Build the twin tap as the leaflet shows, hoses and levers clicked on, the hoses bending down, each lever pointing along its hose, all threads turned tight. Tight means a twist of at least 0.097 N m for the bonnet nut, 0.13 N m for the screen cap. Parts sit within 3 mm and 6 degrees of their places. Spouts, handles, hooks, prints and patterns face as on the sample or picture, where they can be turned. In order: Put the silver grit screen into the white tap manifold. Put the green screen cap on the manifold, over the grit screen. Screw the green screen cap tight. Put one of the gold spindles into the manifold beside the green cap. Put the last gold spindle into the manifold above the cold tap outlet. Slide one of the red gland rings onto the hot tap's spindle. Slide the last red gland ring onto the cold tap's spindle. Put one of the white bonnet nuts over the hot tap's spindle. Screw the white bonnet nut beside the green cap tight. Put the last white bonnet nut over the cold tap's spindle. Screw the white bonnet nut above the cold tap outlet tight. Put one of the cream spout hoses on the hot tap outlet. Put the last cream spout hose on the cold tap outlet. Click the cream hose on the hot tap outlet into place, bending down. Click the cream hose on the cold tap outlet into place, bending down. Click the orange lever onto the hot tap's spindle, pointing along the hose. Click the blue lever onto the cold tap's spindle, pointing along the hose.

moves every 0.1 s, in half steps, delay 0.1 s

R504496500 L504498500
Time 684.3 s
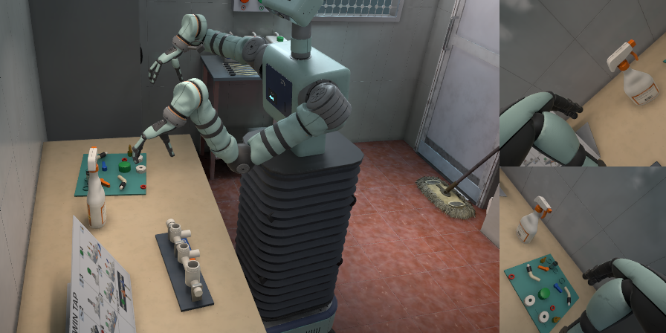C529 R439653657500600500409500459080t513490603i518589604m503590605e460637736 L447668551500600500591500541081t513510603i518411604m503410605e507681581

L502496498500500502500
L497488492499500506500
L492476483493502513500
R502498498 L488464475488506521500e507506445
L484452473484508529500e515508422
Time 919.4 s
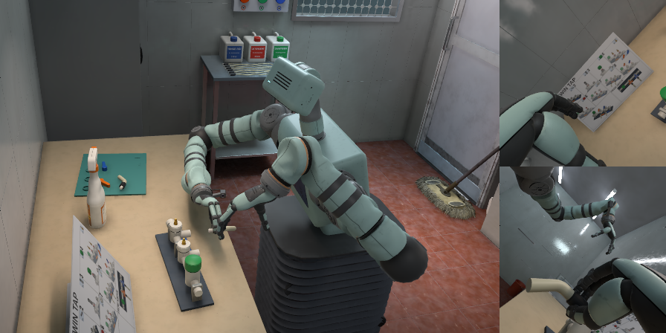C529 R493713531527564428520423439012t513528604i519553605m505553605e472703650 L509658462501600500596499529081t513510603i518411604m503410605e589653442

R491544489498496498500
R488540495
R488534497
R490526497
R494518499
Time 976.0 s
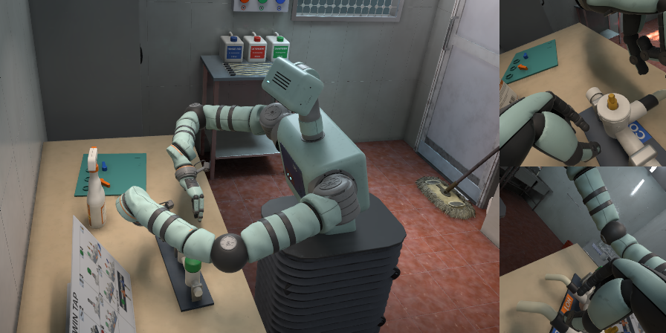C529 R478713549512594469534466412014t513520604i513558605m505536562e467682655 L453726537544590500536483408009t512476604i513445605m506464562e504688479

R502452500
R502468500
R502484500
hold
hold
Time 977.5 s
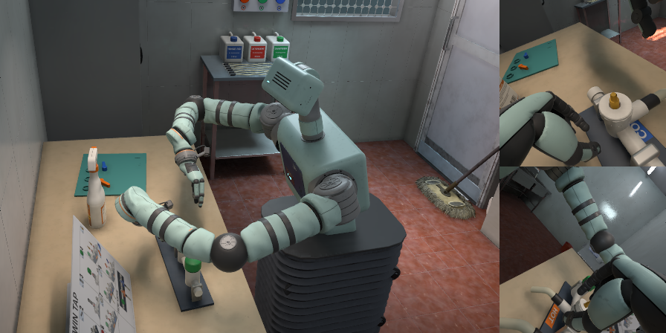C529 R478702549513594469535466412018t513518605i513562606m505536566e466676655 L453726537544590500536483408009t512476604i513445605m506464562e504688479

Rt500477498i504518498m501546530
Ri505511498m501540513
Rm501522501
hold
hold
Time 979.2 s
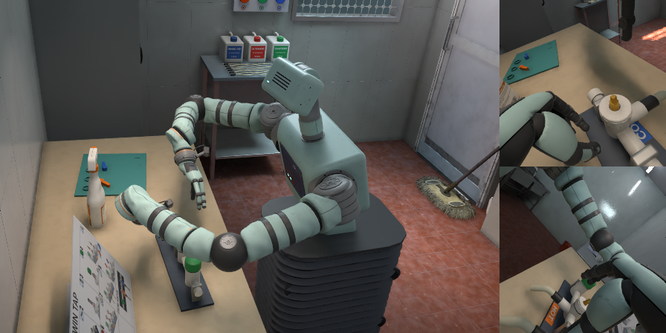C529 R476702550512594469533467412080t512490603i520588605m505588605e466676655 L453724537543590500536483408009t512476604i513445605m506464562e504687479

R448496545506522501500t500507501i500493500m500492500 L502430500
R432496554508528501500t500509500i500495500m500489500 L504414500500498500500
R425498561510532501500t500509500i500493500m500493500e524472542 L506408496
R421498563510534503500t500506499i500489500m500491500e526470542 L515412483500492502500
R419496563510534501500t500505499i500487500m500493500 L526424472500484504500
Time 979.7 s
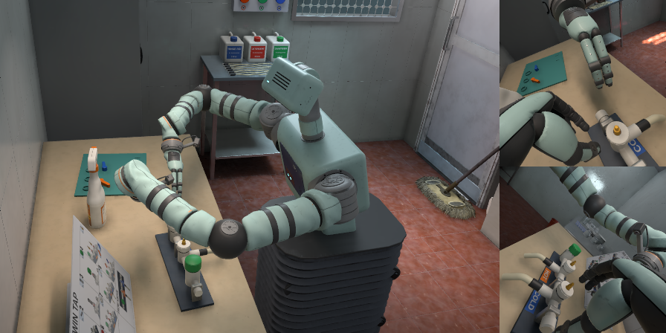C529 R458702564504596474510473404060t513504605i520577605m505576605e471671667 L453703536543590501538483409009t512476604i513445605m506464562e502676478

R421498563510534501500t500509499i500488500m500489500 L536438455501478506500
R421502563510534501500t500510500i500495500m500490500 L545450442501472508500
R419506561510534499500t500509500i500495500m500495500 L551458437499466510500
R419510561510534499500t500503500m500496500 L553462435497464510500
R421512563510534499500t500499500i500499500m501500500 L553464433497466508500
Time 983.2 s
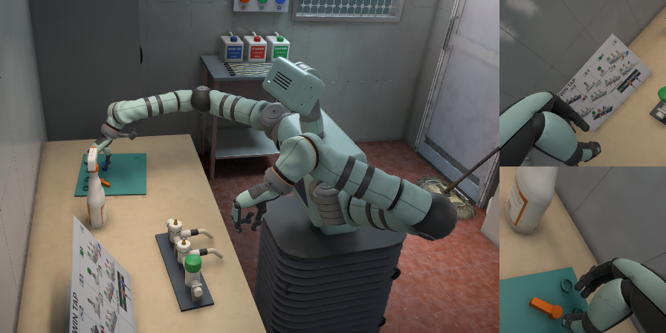C529 R388722619501600500423500436032t513517604i520562605m505561606e471672665 L511657463500600500596500529009t512476604i513445605m506464562e603636455

R504536502
R502540500
R502538500
R502526500
R502514500
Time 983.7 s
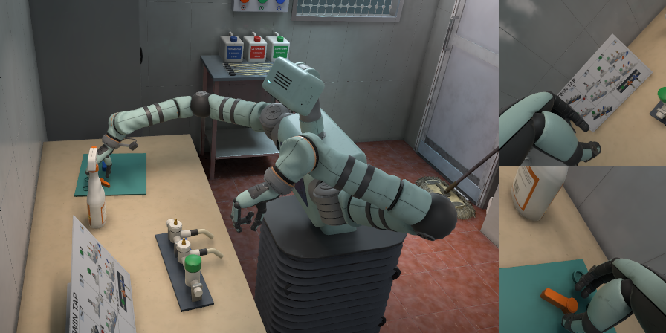C529 R388733619500600501423500436032t513517604i520562605m505561606e470677664 L511657464500600500596500529009t512476604i513445605m506464562e603636455

R502504500
hold
hold
Rt500503500i500498500m500496499
Rt500505500i500496500m500494499
Ri500496500
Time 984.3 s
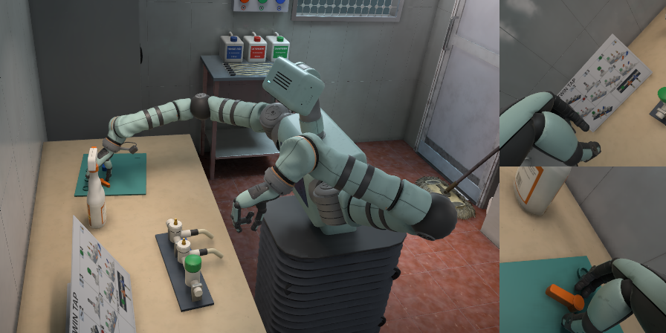C529 R388735619500600501423500436031t513517604i520561605m505561606e470678664 L511657464500600500596500529009t512476604i513445605m506464562e603636455

Rt500504500i500496500m500495500
Rt500504500i500496500m500496500
Rt500504500i500496500m500496500
Rt500504500i500496500m500496500
Rt500504500i500496500m500496500
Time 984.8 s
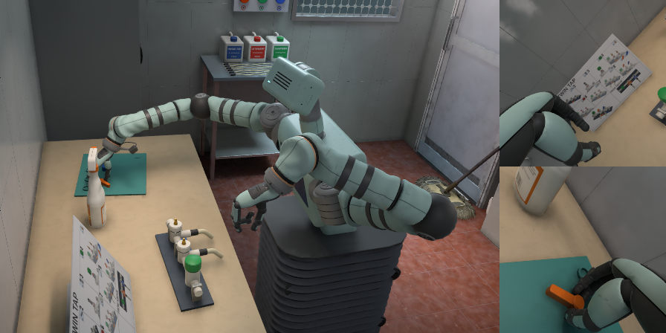C529 R388735619500600501423500436017t513524604i520555605m505553605e470678664 L511657464500600500596500529009t512476604i513445605m506464562e603636455

Rt500499500i500496500m500501500
Rt500499500i500496500m500501500
Ri500495500
Rt500505499i500499500m500498500
Rt501510498i499499499m500496499
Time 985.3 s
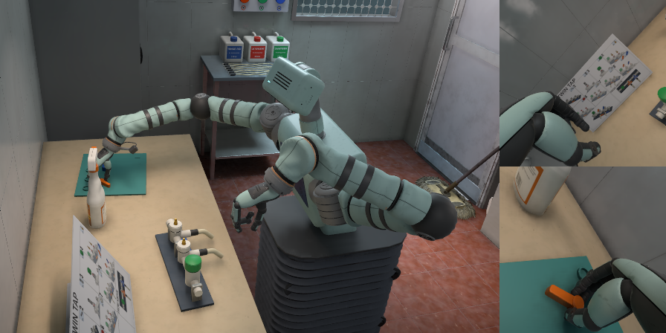C529 R388735619500600501423500436015t513523605i520550606m505552605e470678664 L511657464500600500596500529009t512476604i513445605m506464562e603636455

Rt501508498i499500499m500497499
Ri499498499
Rt501507498i499496498m500497498
Rt500507498m500496498
hold
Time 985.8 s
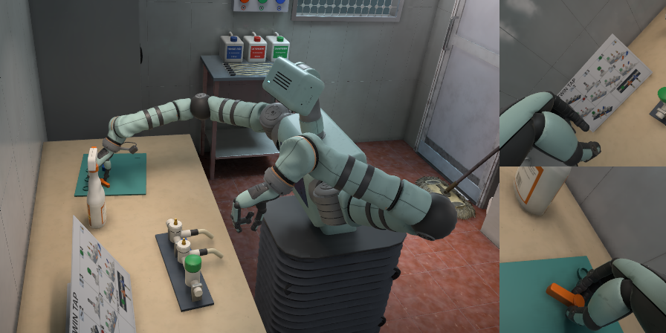C529 R388735619500600501423500436012t513526604i520551605m505551605e470678664 L511657464500600500596500529009t512476604i513445605m506464562e603636455

hold
R502490500i500496499
R502482500
R502466500
R504448500e498474502
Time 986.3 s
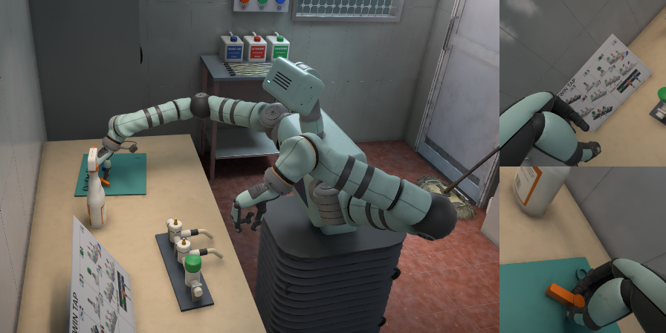C529 R388734619500600501423500436011t513526604i520550605m505551605e470677664 L511657464500600500596500529009t512476604i513445605m506464562e603636455

R508432497500498500500e500464504
R511418489500496500500
R520412478500494500500
R529412467500490500500
R537414459500488500500t501508498
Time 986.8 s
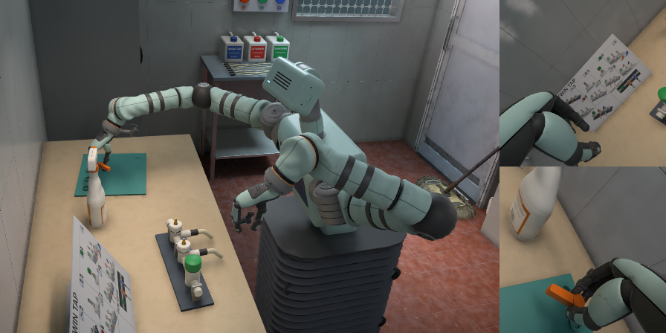C529 R390715616500600501425500434011t513526604i520550605m505551605e471668666 L511657464500600500596500529009t512476604i513445605m506464562e603636455

R540414452500486500500t501510498i499496499m500496499
R542412450498486498500t501511497i499495499m500495498
R544412450498486498500
R544414450500486500500m499494498
R544414450500486500500i498494498e494464480
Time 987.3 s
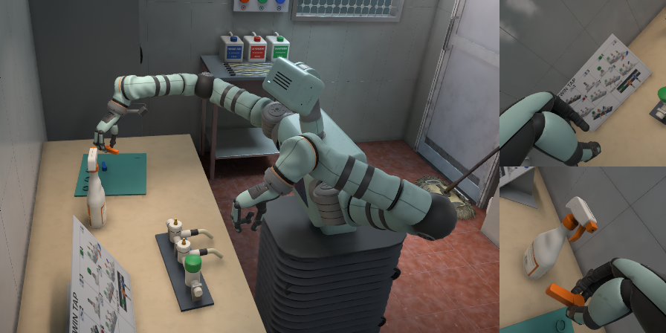C529 R401692603500600500434500425011t513527604i520550605m506551605e472658666 L511657464500600500596500529009t512476604i513445605m506464562e603636455

R544414450500484498500e494460474
R544414450500484498500
R544412450500486500500t501509497i499495498m500496498
R544416452500486500500t501507498i500496498
R544424450498486500500
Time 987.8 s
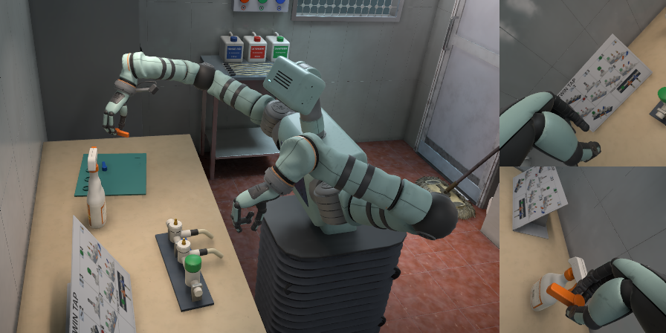C529 R413669589500600501445500416011t513527604i519550605m505551605e471648660 L511657464500600500596500529009t512476604i513445605m506464562e603635455

R546438448498486500500m500497499
R549466444500484500500i499496499
R551494441500482500500
R555522437500482498500
R557544435498480498500
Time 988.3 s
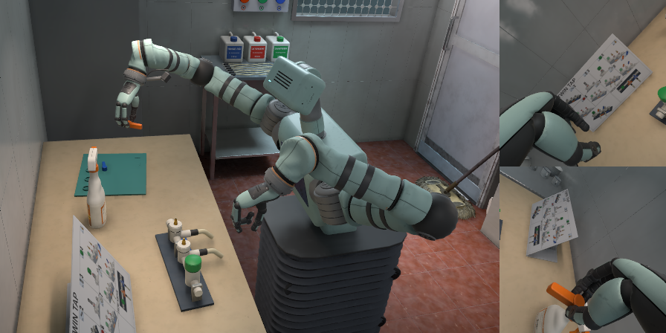C529 R425657574499600501458500409011t513527604i520551605m505551605e469642652 L511657463500600500596500529009t512476604i513445605m506464562e603635455

R559554435498480500500t500509497m500496498
R559554435500480500500t500510497i499494498m500495498
R559554433500480500500t500511497e483520465
R559554433498482500500
R559554433498482498500t500509497
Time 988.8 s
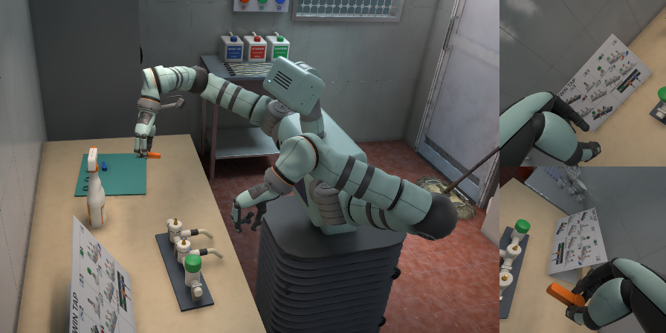C529 R441671555499600501476501403011t513527604i520550605m505551605e465647645 L511657463500600500596500529009t512476604i513445605m506464562e603636455

R559552435500480498500t500511497
R559554435500480500500t500509497i499495498m500496498
R559554435498480500500t500508498i499496499
R559554435498480500500t501509497
R557554435498482500500t501510497i499495499m500495498
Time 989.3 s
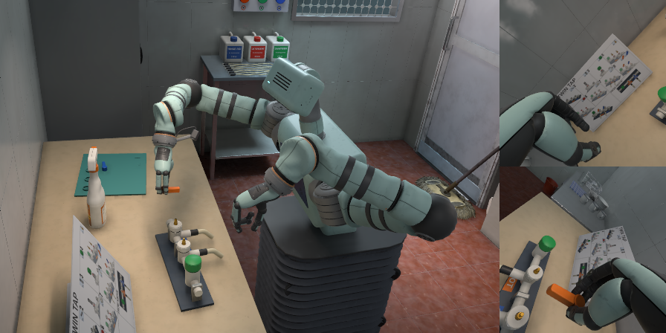C529 R457687536500600501494501400011t512527604i520550605m505551605e461655631 L511657463500600500596500529009t512476604i513445605m506464562e603636455

R553554439498484500500t501511497i499494498
R546554450500484500500
R535548465500488500500
R522538478498494500500t501509497i499496498m500496498
R511526491t501508498i499496499m500496499
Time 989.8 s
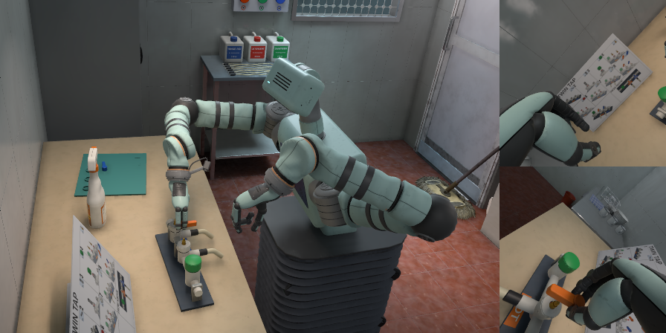C529 R470703520500600501509501400011t512527604i520550605m505551605e460664616 L511657463500600500596500529009t512476604i513445605m506464562e603636455

R504516500t500507498m500497499
R502506502
hold
R502496502500498500500
hold
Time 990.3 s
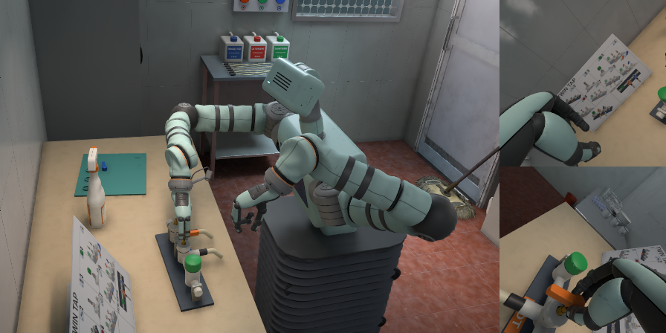C529 R471707519500600500510500401011t512527604i520550605m505551605e460667614 L511657463500600500596500529009t512476604i513445605m506464562e603636455

R500496504
hold
R501500506
R503502506
R503504506
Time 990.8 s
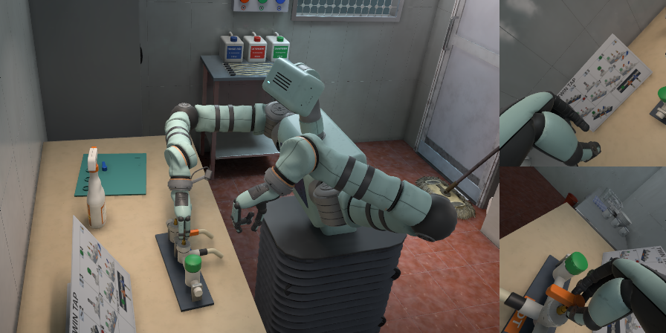C529 R471707519500600500511500401011t512527604i520550605m505551605e460667615 L511657463500600500596500529009t512476604i513445605m506464562e603636455

R500506504500498500500
R500508502
R502508502
R502506504
R502504504
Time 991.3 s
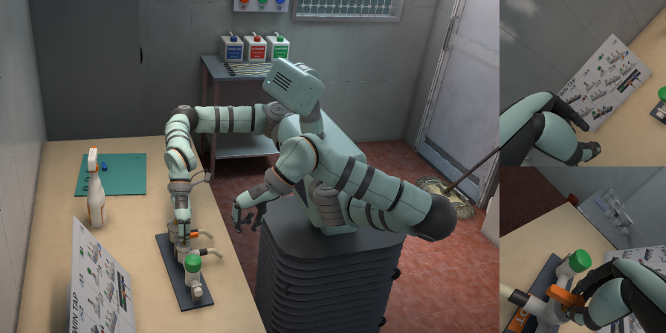C529 R471710519500600500512500401011t512527604i520550605m505551605e460669615 L511657463500600500596500529009t512476604i513445605m506464562e603636455

R502502502
hold
hold
hold
hold
hold
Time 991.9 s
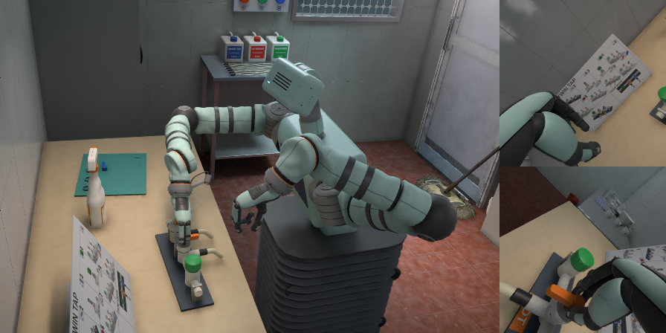C529 R472711520500600500512500401011t512527604i520550605m505551605e460670615 L511657463500600500596500529009t512476604i513445605m506464562e603636455

R500496504
hold
R500498504
hold
hold
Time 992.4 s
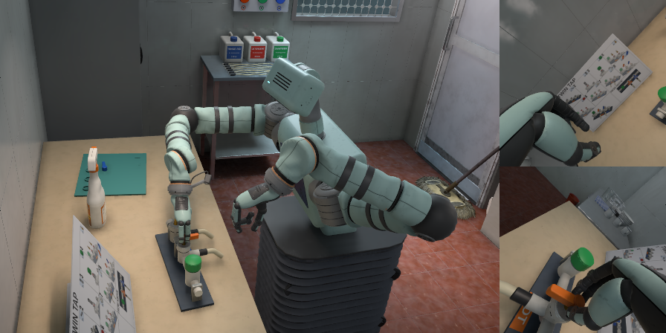C529 R471711520500600500512500401011t512527604i520550605m505551605e460670615 L511657463500600500596500529009t512476604i513445605m506464562e603636455

R502498502500502500500t502509498i500495498m500495498
R502502502t502514496i499492497m500493497
R502504502500502500500
R500506504500502500500t502515495m500492497
R500508504500502500500t502518494i498491497
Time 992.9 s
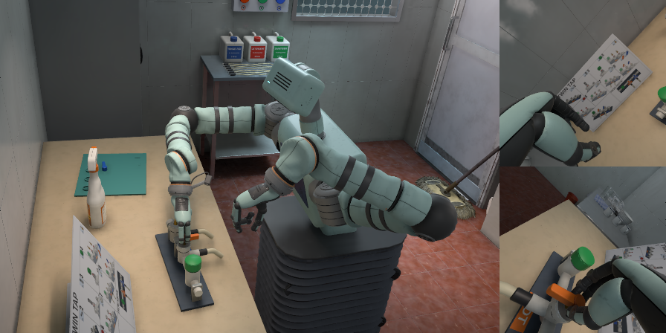C529 R471712520500600500510500401010t513527604i520550605m505550605e460670615 L511657463500600500596500529009t512476604i513445605m506464562e603636455

R500508502500502500500t502520492i498490496m499491496
Rt503521492i498489496m499490496
hold
hold
R502510504t503524490i498488495m500489495
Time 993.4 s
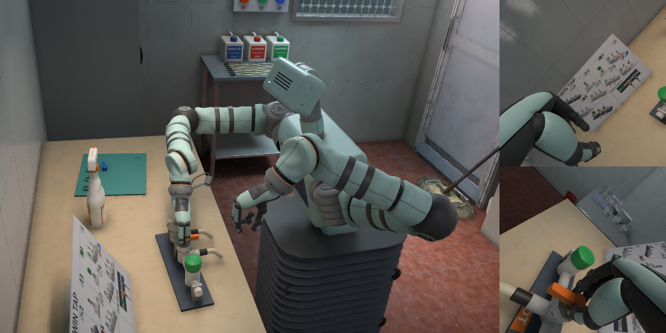C529 R471712520500600500509500400009t513527604i520549605m505550604e460670615 L511657463500600500596500529009t512476604i513445605m506464562e603636455

R502512504
R500512502
R500514502
hold
R500512504
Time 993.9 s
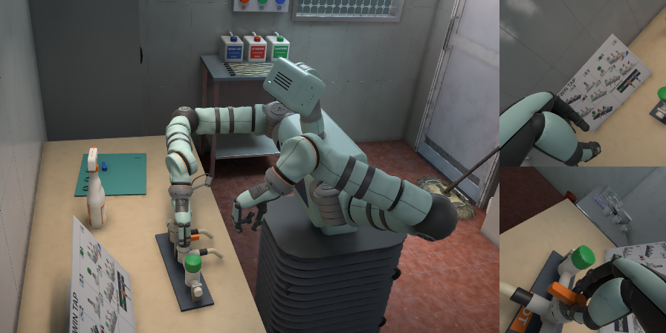C529 R471713520500600500509500400009t513527604i521549604m506549604e460671615 L511657464500600500596500529009t512476604i513445605m506464562e603636455

Rt503525489i497489496
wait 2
R500510504t502523490i498489496m499490496
R500506504
R500502502t502522491i498490496
R500496502
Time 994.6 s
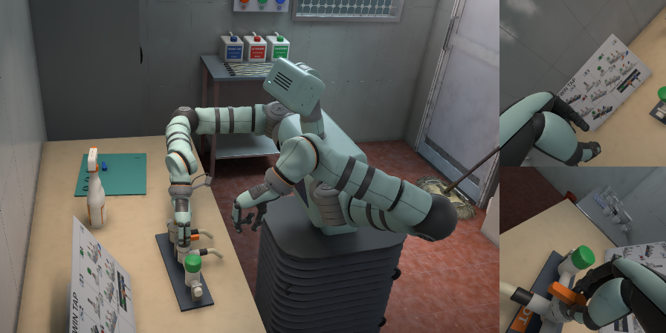C529 R471713520500600500509500400009t513528604i521549605m505550604e460671615 L511657463500600500596500529009t512476604i513445605m506464562e602636455

R502494504t502521492
R502494504t502520492
Rt501517494i498491497m500491496
R502494502t501514496i498493498m500493497
Rt501515495m500492497
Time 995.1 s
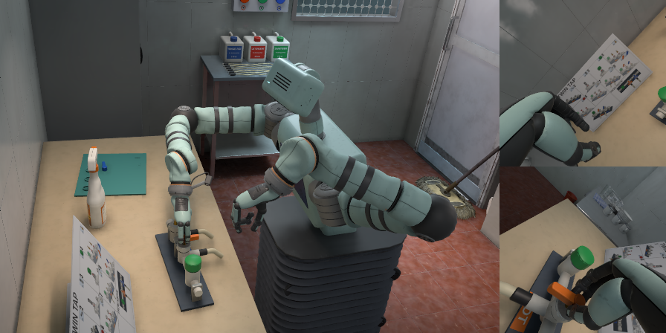C529 R471712520500600500509500400010t513527604i521550605m505550605e460670616 L511657463500600500596500529009t512476604i513445605m506464562e603636455

hold
Rt501513496i499494498m500494497
Rt500504499i500498499m500498499
Rt500499500i500501500m500501500
Rt500499500m500501500
Rt500498500i500502500m500502500
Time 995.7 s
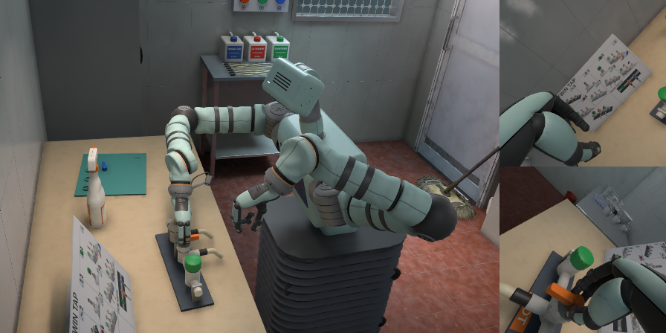C529 R471712520500600500509500400013t513526605i521551605m505552605e460670615 L511657463500600500596500529009t512476604i513445605m506464562e603636455

Rt500498500i500502500m500502500
Rt500495500i500506500m500506500
Rt500494500i500508500m500507500
hold
hold
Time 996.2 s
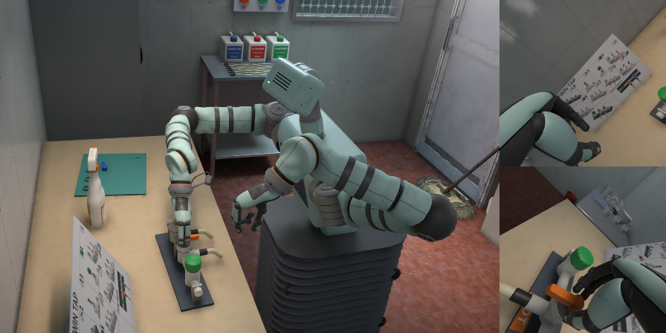C529 R471712520500600500509500400026t513520605i521558605m505558605e460670615 L511657463500600500596500529009t512476604i513445605m506464562e603636455

Ri499501500
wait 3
R502492504
R502482504
R500464502
R500444502
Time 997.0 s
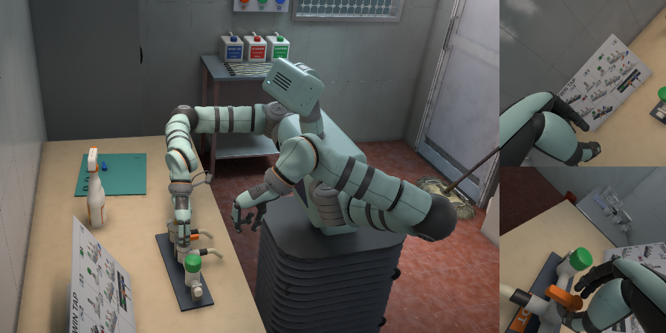C529 R471710520500600500509500400029t513518605i520560605m505560605e460669615 L511657463500600500596500529009t512476604i513445605m506464562e603636455

R502432502
R502430502
R502442502
R500462504
R500480504
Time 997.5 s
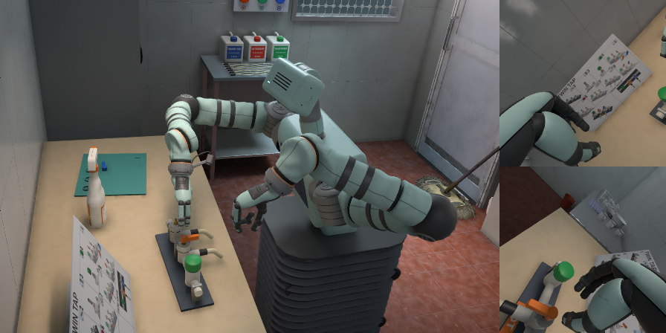C529 R471694520500600500509500400029t513518605i520560605m505560605e461659615 L511657463500600500596500529009t512476604i513445605m506464562e603636455

hold
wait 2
Lt500502500i500498500m500500501
Lt500508502i500490502m499499510
Lt500520502i503478502m498489529
Lt500528499i506472499m498465539
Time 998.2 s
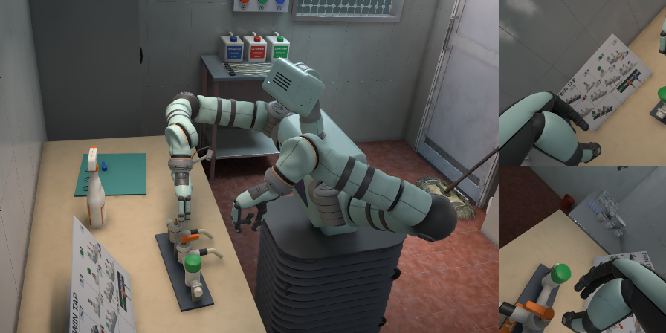C529 R471692520500600500509500400029t513518605i520560605m505560605e461658615 L511657463500600500596500529014t512479605i513441606m505464565e603636455

Lt500526497i506478497m500450531
Li505488497m502462513
Lm502477501
Lm501491499
hold
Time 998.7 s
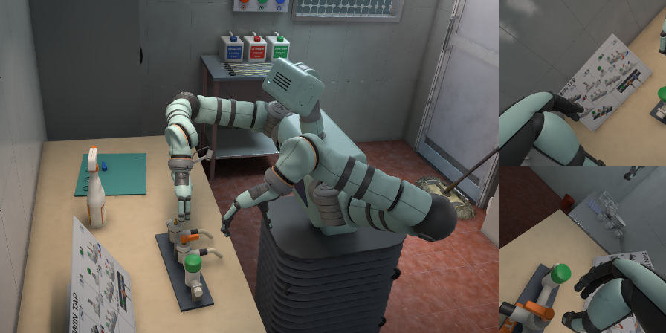C529 R471692520500600500509500400029t513518605i520560605m505560605e461658615 L511657463500600500596500529081t512510603i520412605m505415605e603636455

hold
B500497495
B501489482
B502479465
B502470450
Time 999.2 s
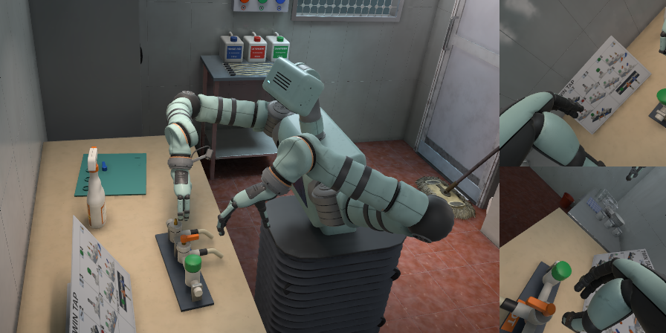C529 R470692523500600501507501400029t513518605i520560605m505560605e461658620 L508658466499600501596500527081t512511603i520411604m505411605e599636456

B502465442
R503496506 B502465441
L506496497500500500500 B502469447
B502477461
B501488479
